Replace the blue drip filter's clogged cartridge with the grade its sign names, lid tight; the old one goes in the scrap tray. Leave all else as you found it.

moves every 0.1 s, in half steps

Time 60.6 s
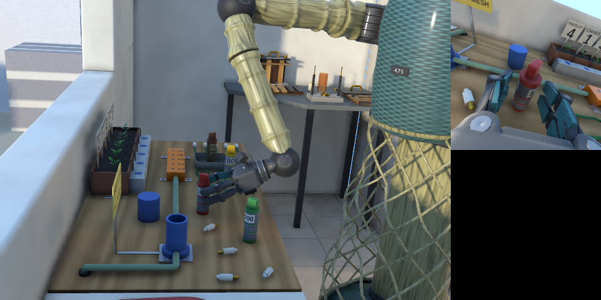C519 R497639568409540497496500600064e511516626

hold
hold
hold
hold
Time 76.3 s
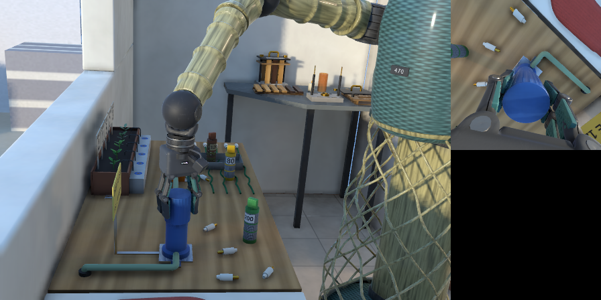C519 R480625511500600501407500464058e525507604

R502512501498606499500e516488480
R503506497498600499500e516490482
R502506499500564500500
R502506499500524500500
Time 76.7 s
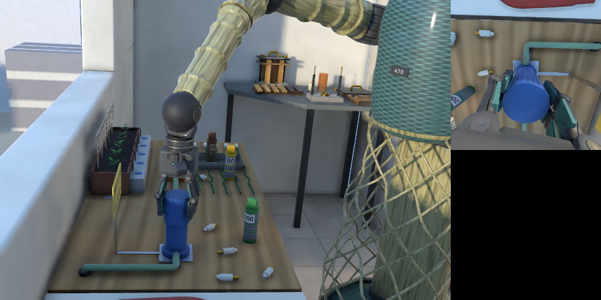C519 R480625511500600500402500520057e528505601

hold
hold
R503506497500500500517
hold
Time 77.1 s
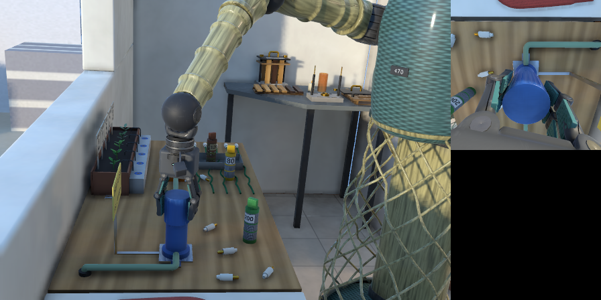C519 R480626510500600500402500521069e529505601

R502504499
hold
R502496501500492500500
R502498501500454500500
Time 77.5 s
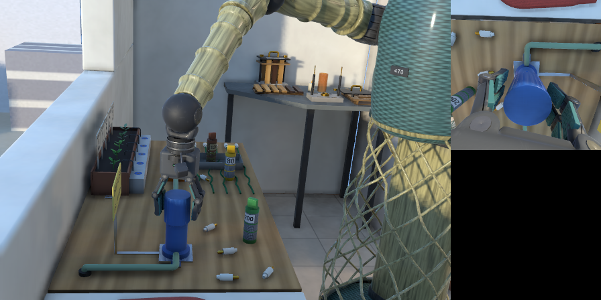C519 R480625510500600500401500515074e529505601

R501500498500412500500e484512520
R500502500500392500500
R500500500500388500500e477524522
R500498500500388500500
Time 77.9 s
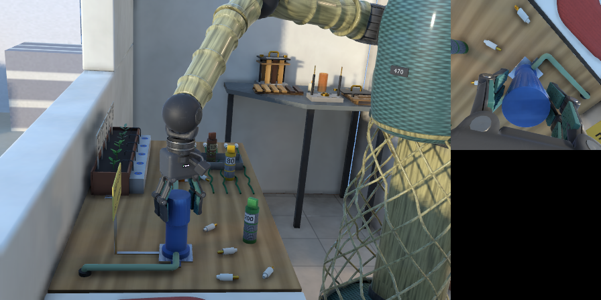C519 R480626510500600500420500440074e525508605

R500498500500388500500
R502500499500390500500e485520516
R501500498500390500500
R500500500500392500500
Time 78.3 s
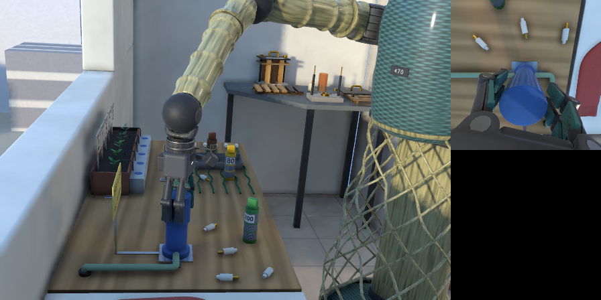C519 R480626510500600500489500401074e522512608

R502500501499394502500e486518513
R502500501499394502500
R500500500500394500500
R501500498500394500500e490520512
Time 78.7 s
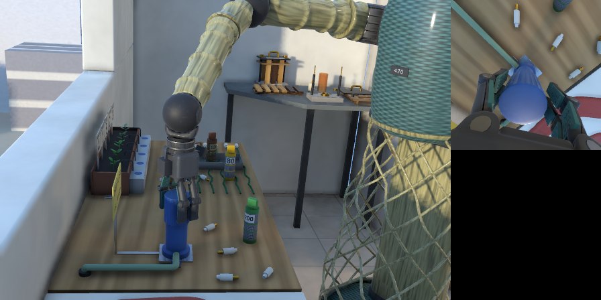C519 R480626510500600500563500422074e519515611

R501500498500392500500
R500500500499394502500e490518514
R502498501499394502500
R502500501502392501500
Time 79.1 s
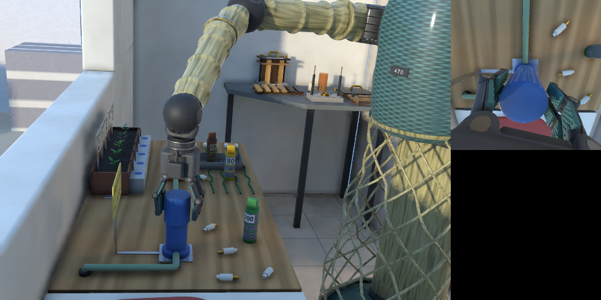C519 R480626510500600500600500491074e517519614

R501500498502394501500e496518505
R501500498500394500500
R500500500500394500500e494516515
R500498500499394502500
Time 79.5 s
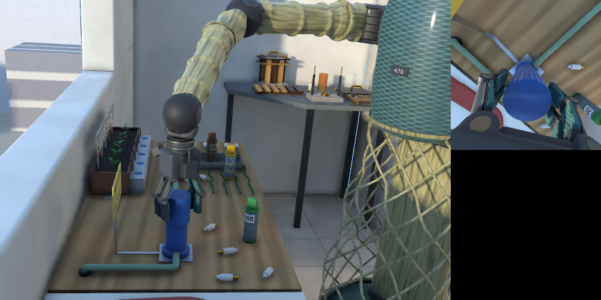C519 R480626510500600500577500564074e516523616

R502500501499394502500
R502500499500406500500
R500500500500446500500e496512507
R500500500500482500500
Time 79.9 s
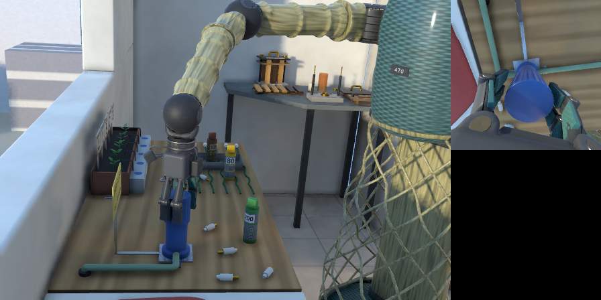C519 R480626510500600500533500595074e516525617

hold
R502498499500502500471
hold
R500500500
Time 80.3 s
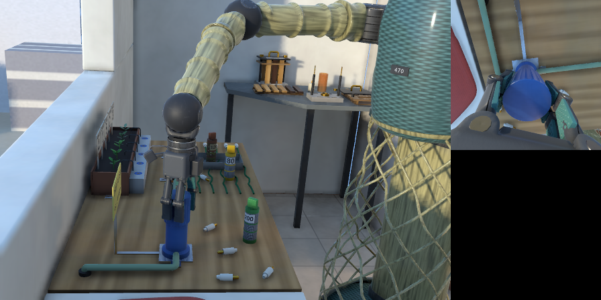C519 R480626511500600501533499594058e515525617

hold
R497502497498512499500
R499502498500554500500
R499502498499594502500
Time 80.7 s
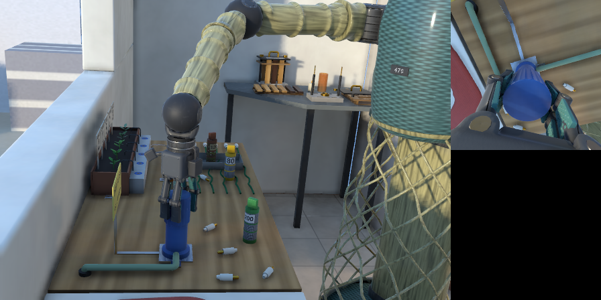C519 R480626511500600500556499583058e516524616

R498502499499608502500e533426453
R500502500500608500500
R499502502502612501500
R501502502502608501500
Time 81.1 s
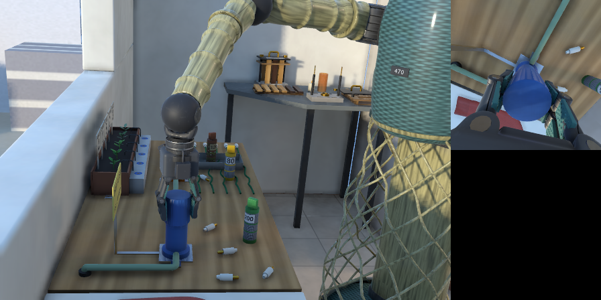C519 R480626510500600500599500517058e521513609

R503502505500608500500
R505502506502608501500e513484485
R507502504502610499500
R507502504502612499500
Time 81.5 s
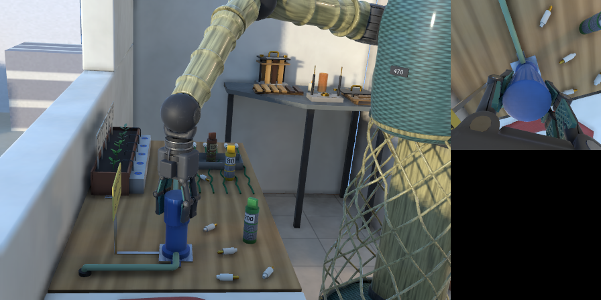C519 R479626510499600499580500440058e524509606

R509502505501612498500
R510504503501612498500
R512504503501612496500e519488478
R512504501499612496500e516490482
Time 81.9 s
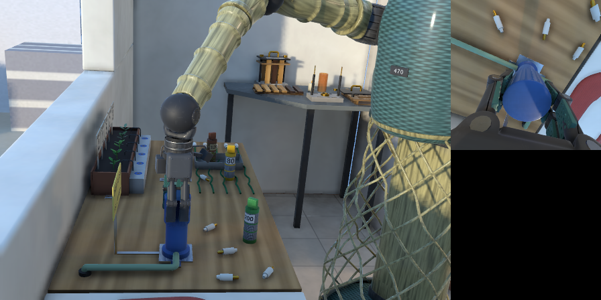C519 R479626511499600500510500400058e528505601

R513504498499612498500e521488479
R514504496499610498500e524488476
R512504495499612498500e526488474
R512504493498614499500e526488474
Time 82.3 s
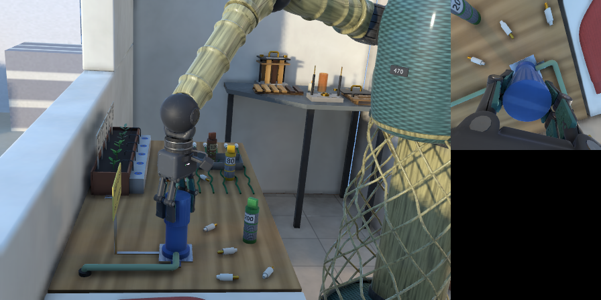C519 R479626511500600501433500426058e533503596

R511504493498614499500
R509504490498612499500
R507504490498612499500
R505502489498608501516e526494474
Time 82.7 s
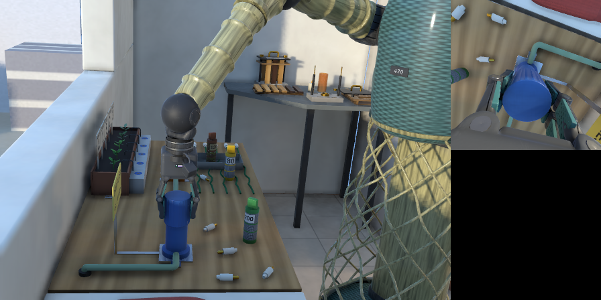C519 R480626512500600501400500499058e539501590

R503502488498570501500
R499502496
R497500503500504500500
hold
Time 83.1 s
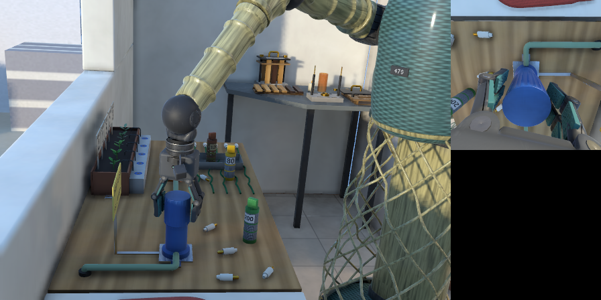C519 R480626510500600500402500521074e541501588

hold
hold
hold
hold
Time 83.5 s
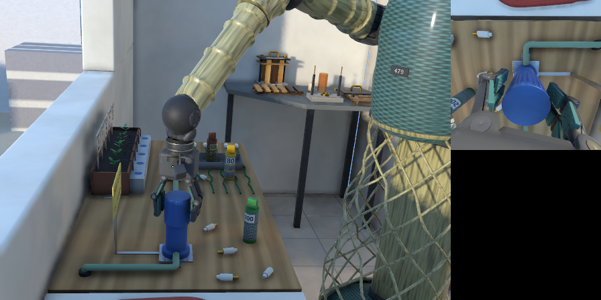C519 R480626510500600500402500521074e541501588

hold
hold
R502500501500454500500
R502500501500408500500
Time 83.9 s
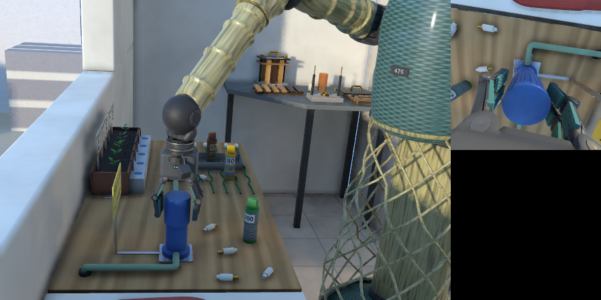C519 R480626510500600500400500498074e540500589

R500500500500390500500
R501500498500388500500e471510527
R502500499500386500500
R502500499500388500500
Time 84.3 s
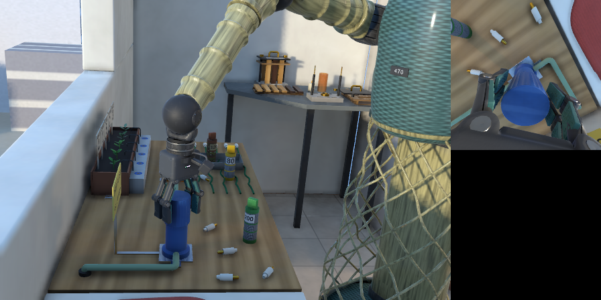C519 R480626510500600500434500424074e535502595

R502500501500390500500
R502500501501388498500e473516528
R500500500500388500500
R501500498500388500500e476518526
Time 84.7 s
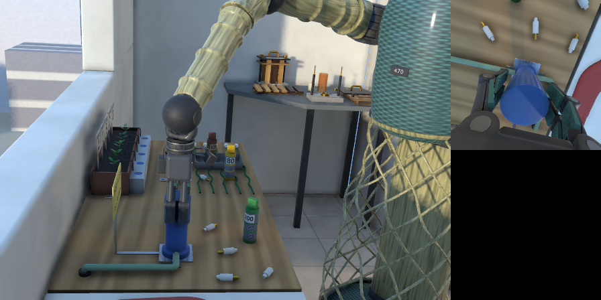C519 R480626510500600500512500401074e529505600

R502500499500388500500
R500500500500388500500
R500498500500388500500
R502500499500390500500e483518522
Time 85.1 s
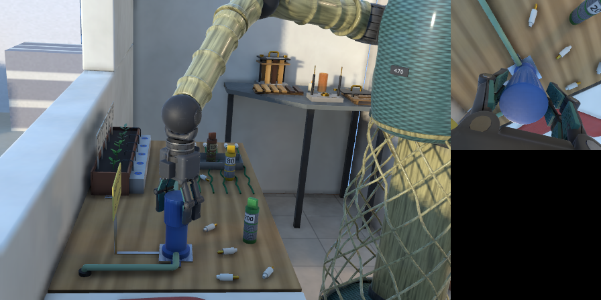C519 R480626510500600500582500442074e525508604

R502500499500390500500
R502500501500392500500
R498498499499394502500e484518520
R501500498499394502500
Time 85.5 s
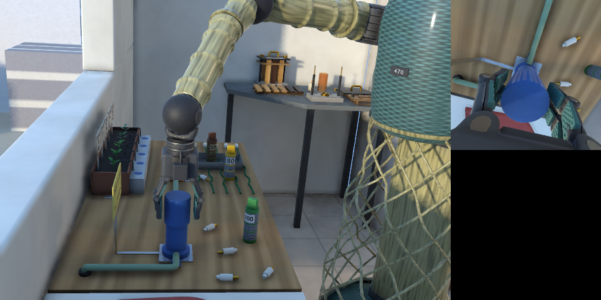C519 R480626510500600500598500518074e522512608

R502500499500394500500
R500500500500394500500
R500500500500394500500e489518516
R502500499500394500500
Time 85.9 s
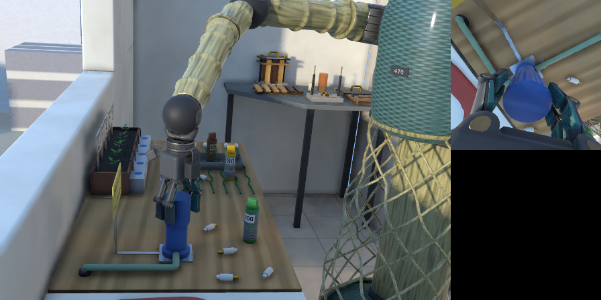C519 R480626510500600500556500583074e519516611

R502500501500420500500
R500498500499464502500
R500498500
R500498500500500500471
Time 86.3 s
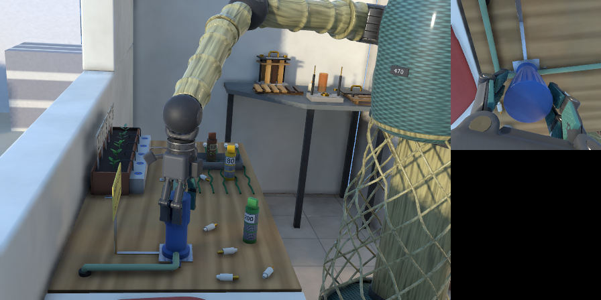C519 R480626510500600500533500595074e519517612

hold
hold
hold
hold
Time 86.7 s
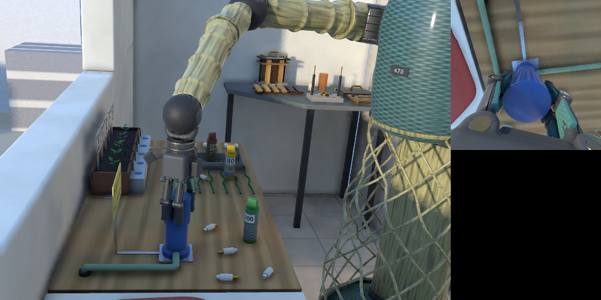C519 R480626511500600500533500595058e519517612

R499500498500528500500e501500502
R499502498500570500500
R501502498500598500500
R501502498500608500500e509486490
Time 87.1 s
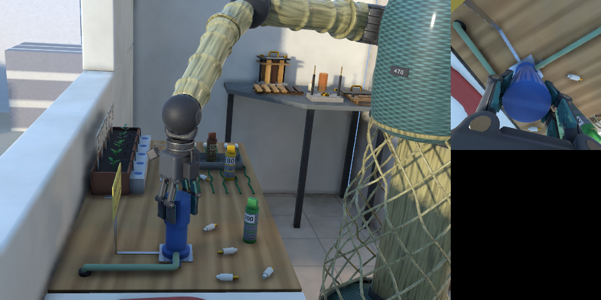C519 R480626510500600500576500565058e520516611

R502502499500608500500
R502502501500606500500
R504502501500608500500
R504502501500608500500e512482487
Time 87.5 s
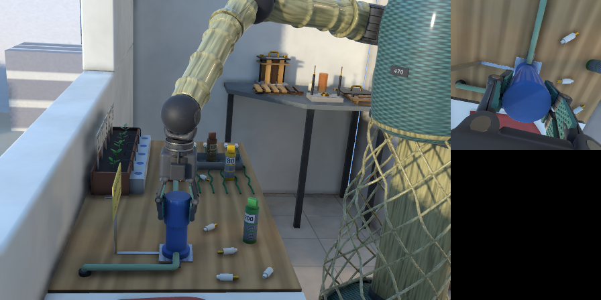C519 R479626510500600500600500491058e522512608

R506502502500606500500
R506502502500608500500
R508502502501612498500e516484480
R508502500501614498500e514490481
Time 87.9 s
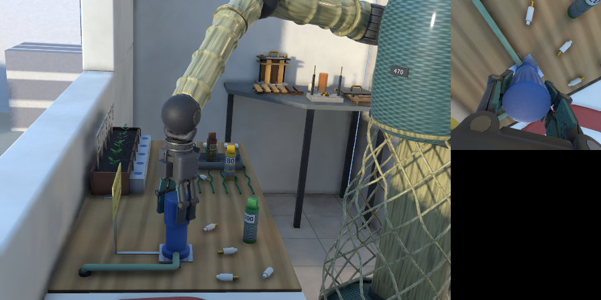C519 R479626510499600500561500421058e525508604

R508502500501612498500
R508502500501612498500
R509502498499612498500
R509502498499612498500e521486479
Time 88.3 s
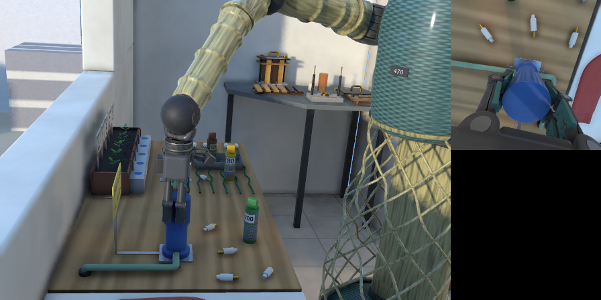C519 R479627511499600500483500401058e530505600

R509502497498612499500e520486481
R510502495498612499500
R508502494498612499500
R508502494498614499500
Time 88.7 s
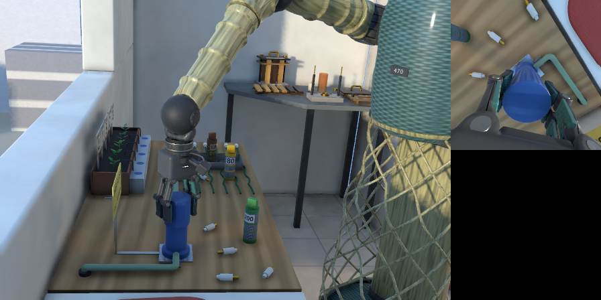C519 R480627511500600501416500446058e534503595

R506502493498612501500
R504502493498612501500e529492473
R502502494498598501516e521496479
R500502494499558502500
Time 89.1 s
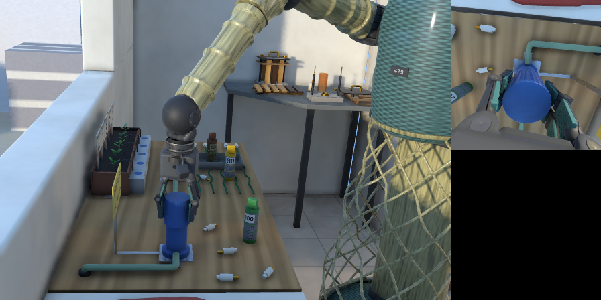C519 R480627511500600500402500517066e540501589

R500502494499520502500
hold
hold
hold
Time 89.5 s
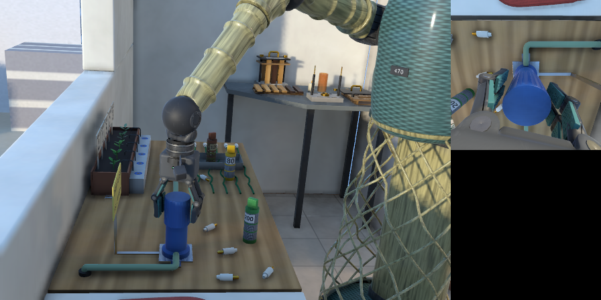C519 R480627510500600500402500521074e541501588

hold
R500500500
hold
hold
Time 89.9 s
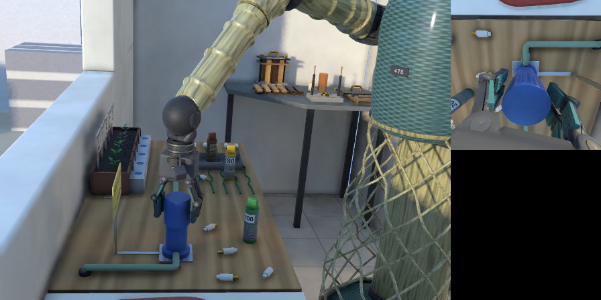C519 R480627510500600500402500521074e541501588

R500500500500454500500
R502500499500408500500
R502500501500388500500
R502500501500388500500e467512526
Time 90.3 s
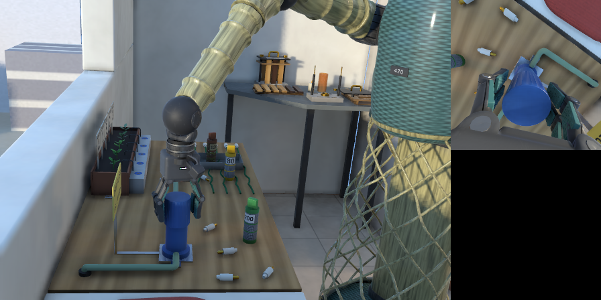C519 R480627510500600500409500458074e537501592

R500500500500388500500
R501500498500388500500
R502500499502388501500e474516526
R502498499502390501500
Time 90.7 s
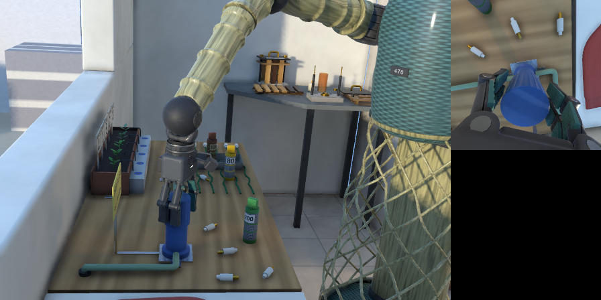C519 R480627510500600500471500404074e531504598

R501498498500390500500
R500500500500388500500
R502502501500388500500
R502500501500388500500e477520522
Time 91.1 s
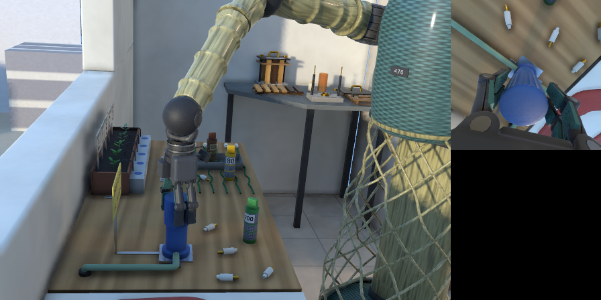C519 R480627510500600500551500414074e527507602

R501498498500388500500
R500498500500388500500
R500500500500392500500
R502500499502392501500e486520521
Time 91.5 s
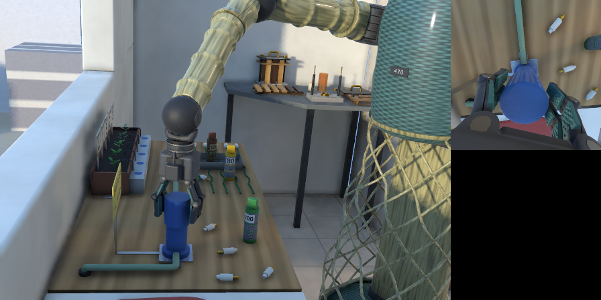C519 R480627510500600500598500479074e523511606

R501500498500394500500
R500500500500394500500
R502500501500394500500
R502498499499394502500e488516513
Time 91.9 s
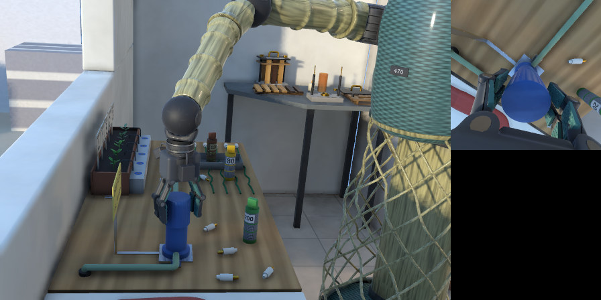C519 R480627510500600500584500554074e521515610

R500500500499392502500
R500500500500392500500
R500500500500394500500e491518510
R502500499500394500500
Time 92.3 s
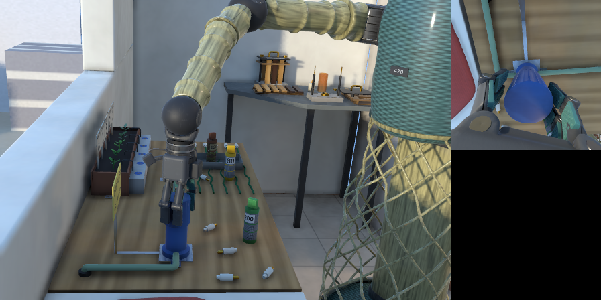C519 R480627510500600500520500598074e518519612

R502500501500418500500
R500500500500458500500
hold
hold
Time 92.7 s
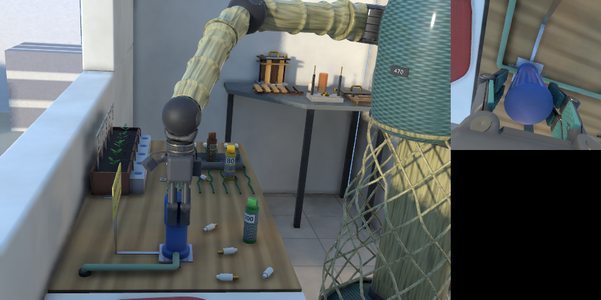C519 R480627510500600500491500600074e518520613

R502498499500502500471
hold
hold
hold
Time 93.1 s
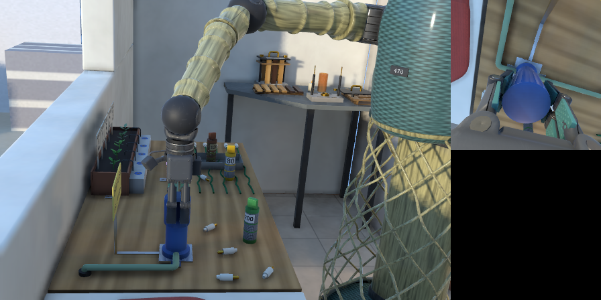C519 R480627511500600501492499600057e518520613

R504500493
hold
R504502493498522499500
R504502493498564499500e514476481
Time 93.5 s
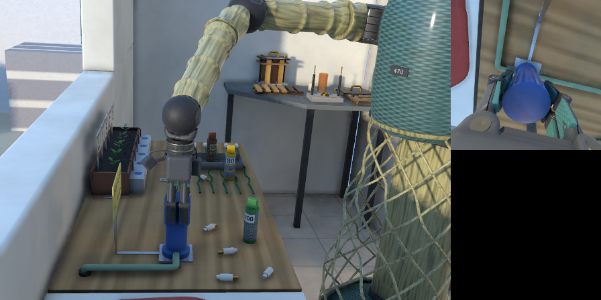C519 R480627511500600501504499600057e518519613

R504502493498596499500e517470478
R504502493499608502500e513480483
R503502497499610502500
R503502497498608499500
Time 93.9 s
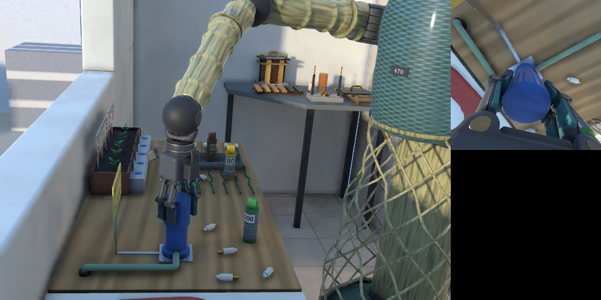C519 R480627511500600501573499568057e521514609

R503502497498608499500
R503502497498606499500e512484487
R505502497498608499500
R505502497500612500500
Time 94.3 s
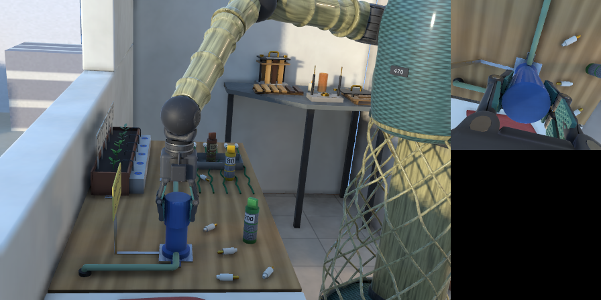C519 R480627511500600500600500496057e524511606

R505502497500612500500e516486480
R505502497500614500500
R504504499500616500500
R504504499500614500500
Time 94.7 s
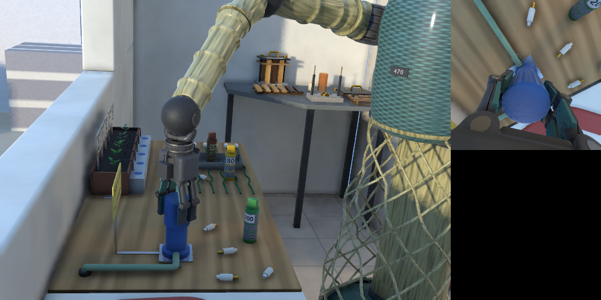C519 R479627511500600500563500423057e528507601

R506504500500614500500e521484479
R505504497500614500500
R505504497500614500500
R505504497500614500500
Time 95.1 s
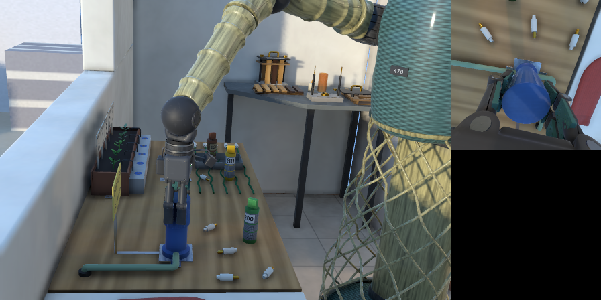C519 R480627511500600500485500401057e533504596

R505504497500614500500e523492478
R505504497498614499500
R502504499498614499500
R502504499498614499500
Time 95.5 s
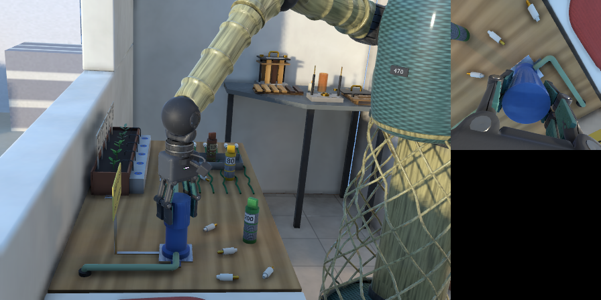C519 R480627511500600500417500444057e538502591

R502502499500608500500
R501502498500588500500
R501502498500568500500
R501502498500558500500e512502489
